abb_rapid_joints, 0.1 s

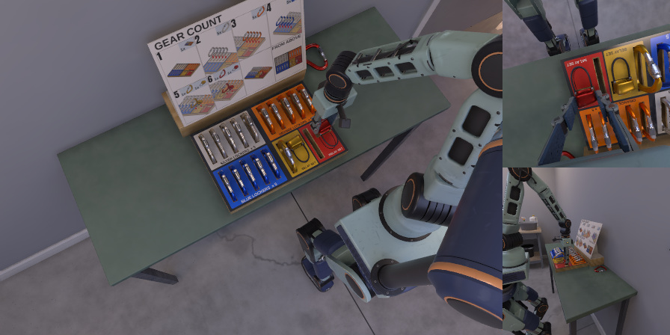R joints 41 18 52 132 -23 38 -153, 368 36 80, 0 0 -100, -1 100 0, 44. Torso joints 355. Base. Camera 32 454 1143, 28 -15 -95, -48 -88 0
MoveAbsJ [40.9,18.3,51.6,132.4,-23.0,38.3,-152.9], vmax, fine, tool0;
g_MoveTo 43.8;
Set_torso [355.3];
Set_base [0.0,0.0,0.0];

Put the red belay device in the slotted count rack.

MoveAbsJ [38.7,20.6,49.5,131.9,-25.6,37.9,-150.8], vmax, fine, tool0;
g_MoveTo 37.5;
